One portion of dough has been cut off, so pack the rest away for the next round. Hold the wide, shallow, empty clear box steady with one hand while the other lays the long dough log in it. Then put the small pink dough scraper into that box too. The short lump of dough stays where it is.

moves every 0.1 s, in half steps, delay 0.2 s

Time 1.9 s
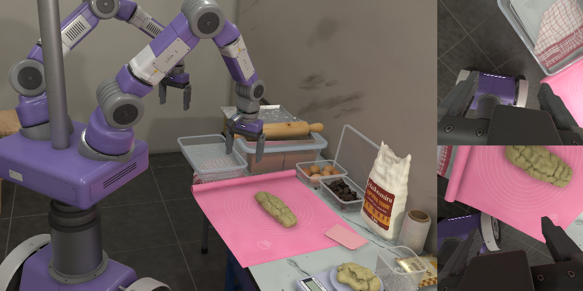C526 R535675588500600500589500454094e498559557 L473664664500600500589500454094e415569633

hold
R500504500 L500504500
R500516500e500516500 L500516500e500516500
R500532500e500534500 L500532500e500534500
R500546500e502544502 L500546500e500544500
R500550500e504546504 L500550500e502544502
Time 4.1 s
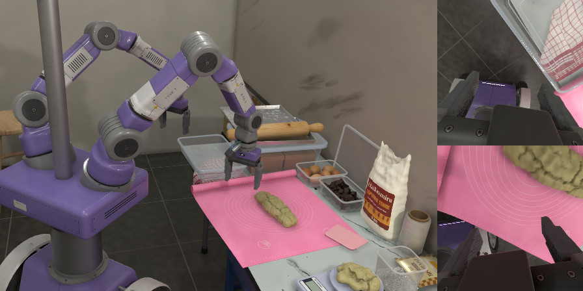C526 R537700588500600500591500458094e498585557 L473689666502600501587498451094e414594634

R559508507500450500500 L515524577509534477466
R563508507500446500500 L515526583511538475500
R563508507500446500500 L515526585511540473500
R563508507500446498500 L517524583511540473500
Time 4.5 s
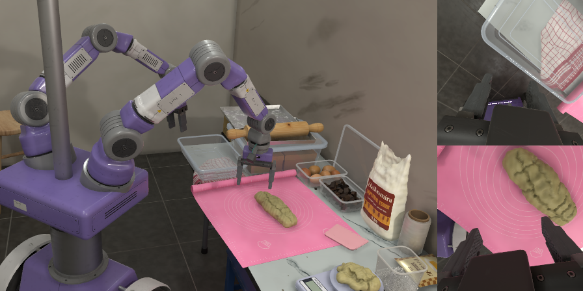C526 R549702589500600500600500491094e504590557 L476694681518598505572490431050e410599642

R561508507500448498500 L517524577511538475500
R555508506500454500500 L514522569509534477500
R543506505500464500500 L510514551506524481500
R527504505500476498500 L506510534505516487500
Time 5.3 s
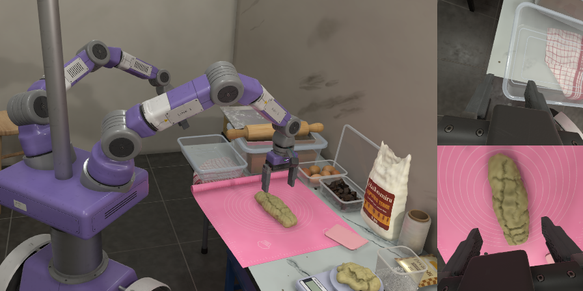C526 R567704591500600500589500546094e514605558 L481701705546589502535484408050e399620662

hold
R502514500 L506512501
R502532502 L512526503
R502552502 L519542504
R502564502500498500500 L523548506
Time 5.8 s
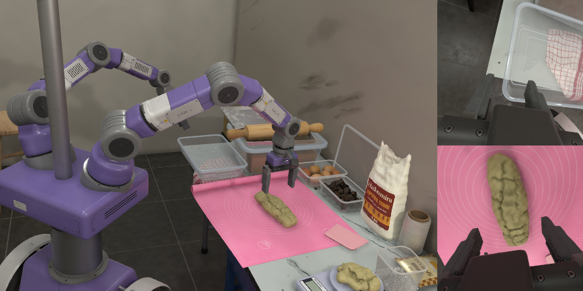C526 R568706591500600500589500545094e515605558 L482703705546589502535484408050e400620662

R502566500 L525550503
R502562500 L523546504
R500550500 L518538502
R500536500 L516528500
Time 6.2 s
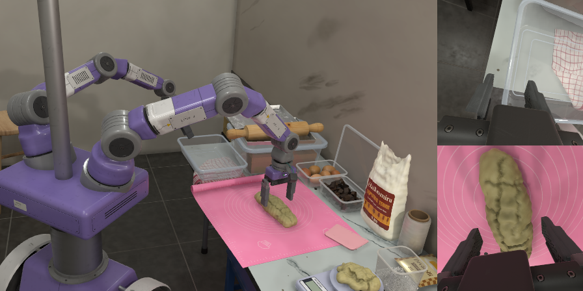C526 R568720592500600500589500546094e519613560 L487713706546589502535484408050e405630662

R500518500 L510514501
hold
L500500500
hold
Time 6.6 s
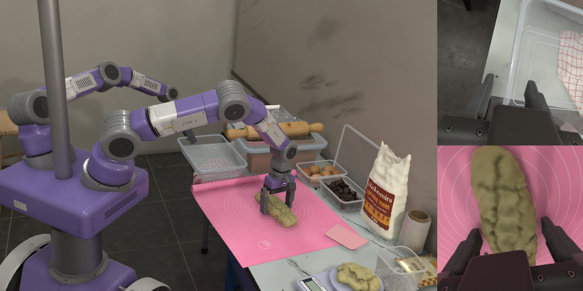C526 R568727592500600500589500546094e520619561 L490718706546589502535484408050e409638661

R500502500
R500504500
R500508500
R500510500
R500508498
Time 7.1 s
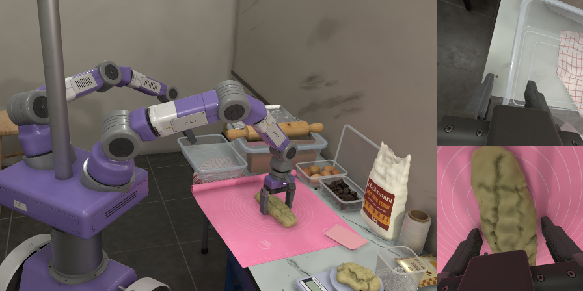C526 R568727592500600500589500546094e521619561 L490718706546589502535484408050e409638661

R500508498
R500510500
R500500500
hold
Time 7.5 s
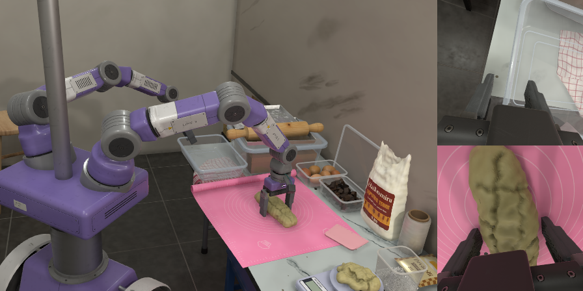C526 R568729592500600500589500546094e521620562 L490718706546589502535484408050e409638661

hold
hold
hold
hold
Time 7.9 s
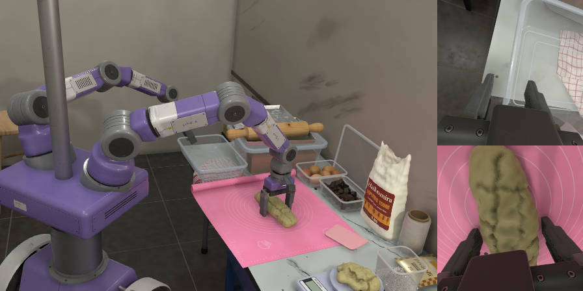C526 R568728592500600500589500546094e521620562 L490718706546589502535484408050e409638661

R500500500500500500490 L500500500500500500460
R500498500500500500490 L500500500500500500460
R500498500500500500490 L500500500500500500460
R500500500500500500460 L500500500500500500460
R500500500500500500462 L500500500500500500473
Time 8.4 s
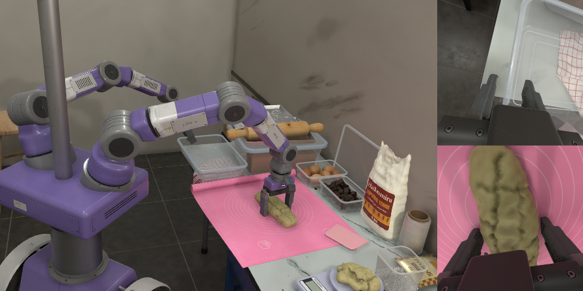C526 R568728591500600500589500546085e521620562 L490718706546589502535484408035e409638661

hold
hold
hold
hold
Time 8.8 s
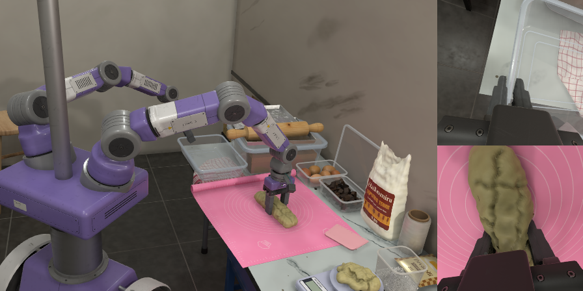C526 R568728591500600500589500546049e521620562 L490718706546589502535484408013e409638661

R500502500500500500496
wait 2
R500482500500500500493
R500458500
R500430502
R498410504500500500494
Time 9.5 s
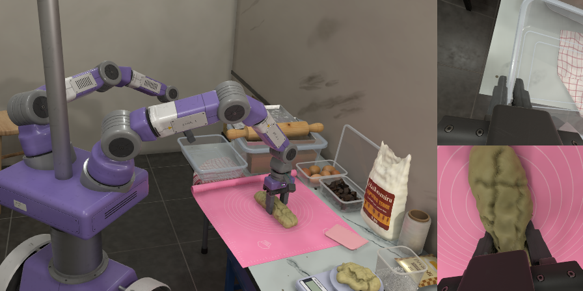C526 R568727591500600500589500546044e520619561 L490719706546589502535484408013e409638661

R491400507
R479404514
R463416526502502500500
R444432538502506500500
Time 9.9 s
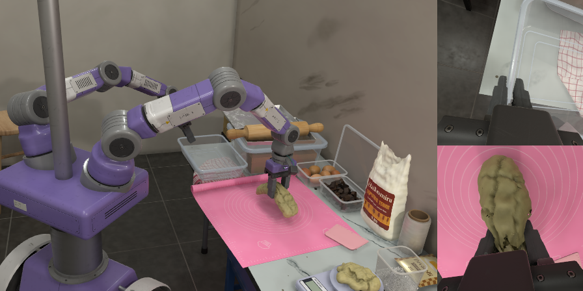C526 R567709592500600500589500546041e516607559 L490719706546589502535484408013e409638661

R425454551500508500496
R416472558500510500505
R412486560502510498500
R410490562502510498500
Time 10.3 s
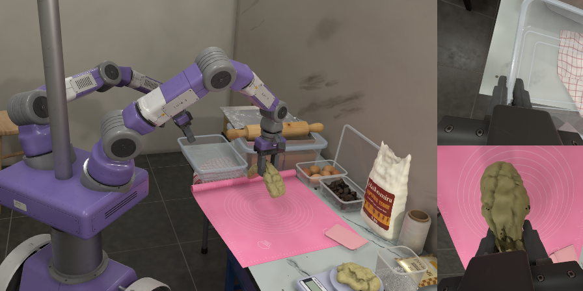C526 R555694600501600500590499543039e507594560 L490718706546589502535484408013e409638661

R411492564500508500500
R413494564500508500500
R415494566502510500500
R417494572502510500504
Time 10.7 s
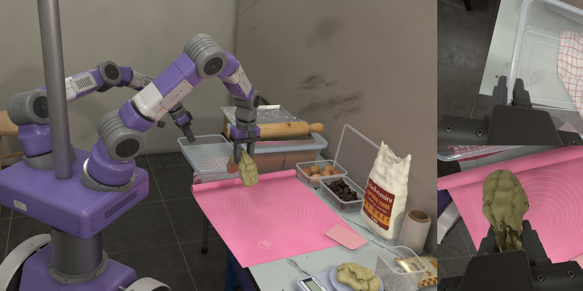C526 R535692614502600501593498536037e500588565 L490719706546589502535484408013e409638661

R424496581500506500500
R433496588500504500500
R442496593502502500507
R450498596502500500509
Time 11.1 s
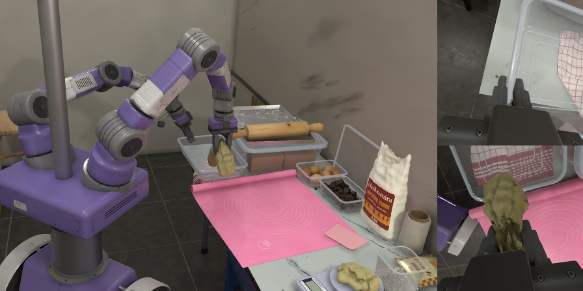C526 R517692630503600501595497530035e495586575 L490718706546589502535484408013e409638661

R457504599
R461514599
R469540582
R479568561
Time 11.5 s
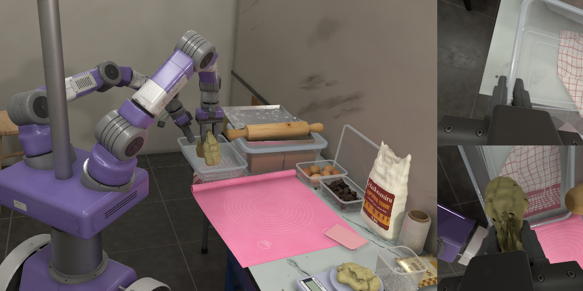C526 R506692652503600501596497529034e492592590 L490718706546589502535484408013e409638661

R490586535e506562550
R498590514e510558535
R500578504e507548527
R500566502e505542524
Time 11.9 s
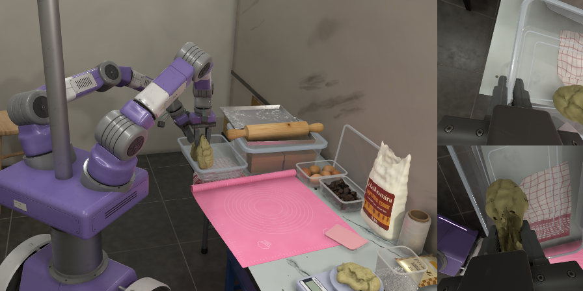C526 R501706666503600501596497529034e491605604 L490719706546589502535484408013e409638661

R500556502
R500550502500500500519
R500530502
hold
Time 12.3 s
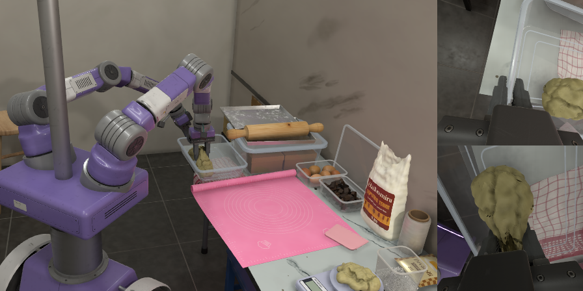C526 R501721667503600502596497529034e493614609 L489719706546589502535484408013e409638661

hold
hold
hold
hold
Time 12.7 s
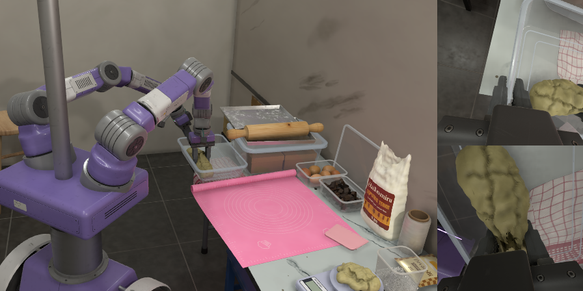C526 R501725667503600502596497529048e493617610 L490719706546589502535484408013e409638661

hold
R500480500
R500456498
R503426490
R511410475498498500500
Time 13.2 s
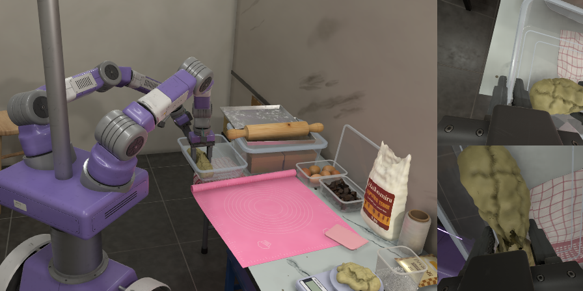C526 R501723667503600502596497529053e493616609 L490719706546589502535484408013e409638661

R525426439496496498500
R540456403492494499500 L500498500500500500531
R550480386492494499500
R551492384492494499500
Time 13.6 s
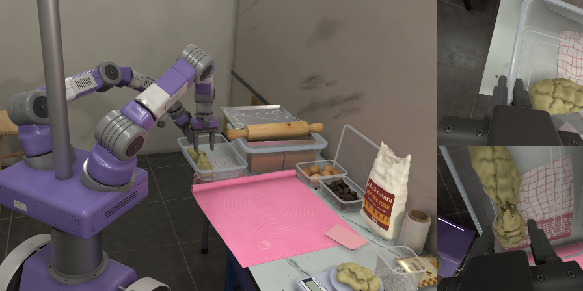C526 R504707660504600501595496530053e493603600 L490719706546589502535484408013e409638661

R558498385492494497500
R564502388492494497489 L498496500
R573504395492492499500 L490484499
R581504400490490497500 L480464498
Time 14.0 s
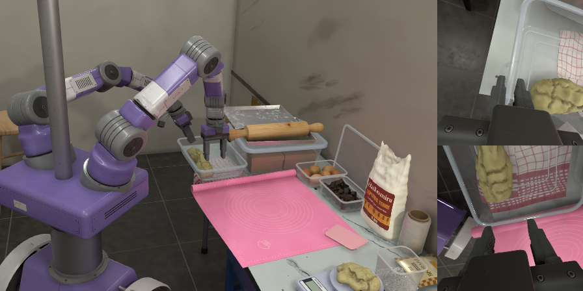C526 R515704635505600495594497535053e497594585 L490718706546589502535484408024e409638661

R590504407487488493500 L466436498
R597506415487488491500 L449418494500500500540
R604508420487488491500 L434410487500500500540
R606510426485486492500 L425410480498500500536
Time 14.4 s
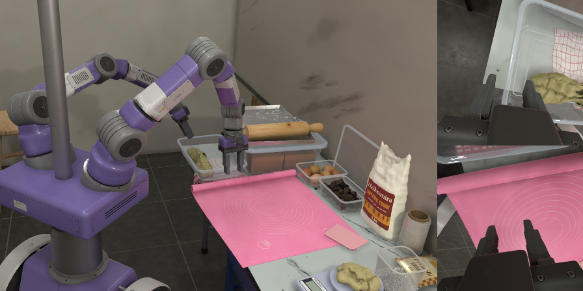C526 R533705612509599488590497543042e502593574 L485710705546589503535484408044e404628662

R607510428487486493500 L423414478
R607508430487488493500 L427424478
R609508430487488491500 L443444480
R609508432487488491500 L464464488
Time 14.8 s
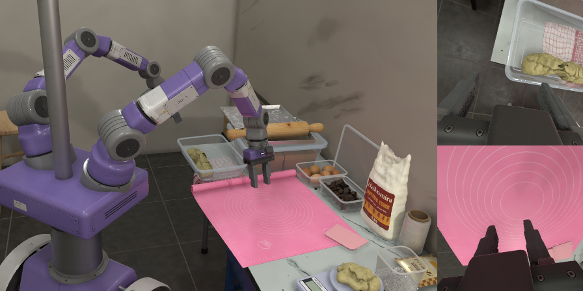C526 R557707595515597480585497552042e508598570 L469691702546589503536484408094e388607660

R609510430489488491500e536552476 L481484494
R607510430489488491500e534556478
R605510432487486491500e531562487
R598512439487486491500
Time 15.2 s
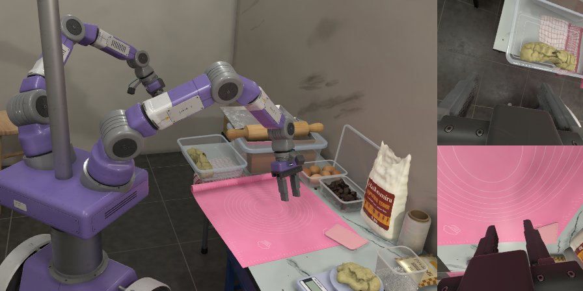C526 R581708579523593472580498560042e515609566 L461682699546589502536484408094e379598656

R579520449491490493500
R562528459493494495500
R547540467
R537550474
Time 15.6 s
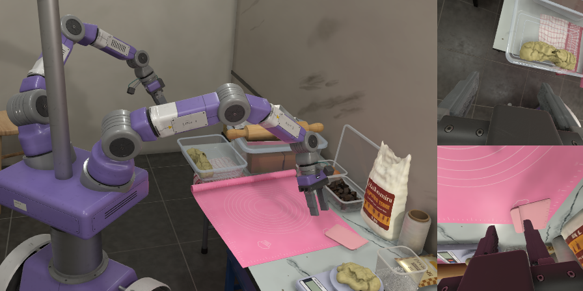C526 R601712565530589467574500567042e522623563 L461682699546589502536484408094e379598656

R526550481
R517540486
R509522493
hold
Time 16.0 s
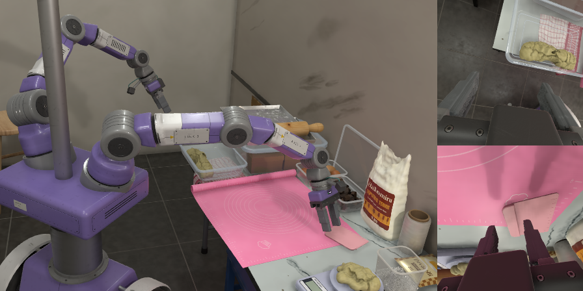C526 R610721558531589465574501568042e525640562 L461682699546589502536484408094e379598656

hold
hold
hold
R502504500
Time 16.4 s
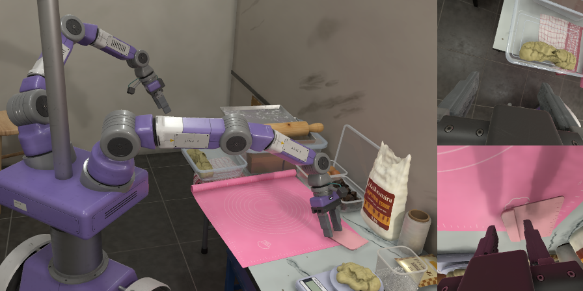C526 R611724557531588466574500568042e525644562 L461682699546589502536484408094e379598656

R502510500
R500514500
R500512500
R500510500
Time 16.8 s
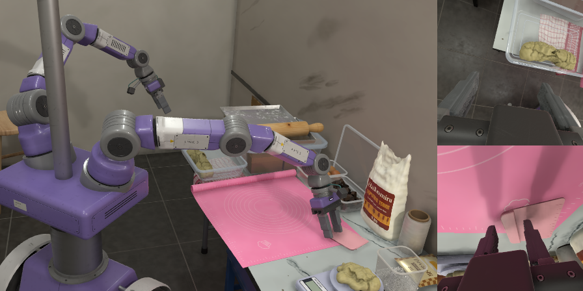C526 R611726557531588466574500568042e525645562 L461682699546589502536484408094e379598656

R500510500
R500516500
R500500500
hold
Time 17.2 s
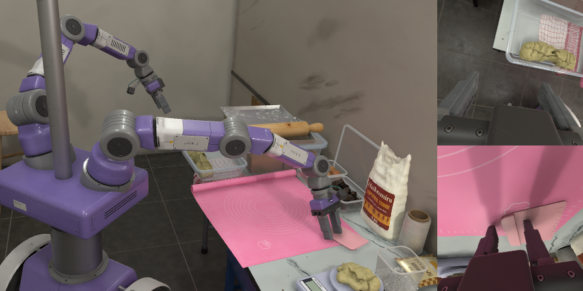C526 R611727557532588466574500568042e525647562 L460682699546589502536484408094e379598656

hold
R498502500
hold
hold
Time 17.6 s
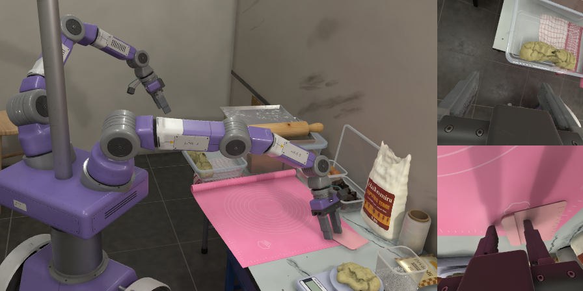C526 R611727557532588466574500568042e525647562 L461682699546589502536484408094e379598656

R500502500500500500460
R498502500500500500460
R498502500500500500460
hold
R500502498500502502466
R500506500
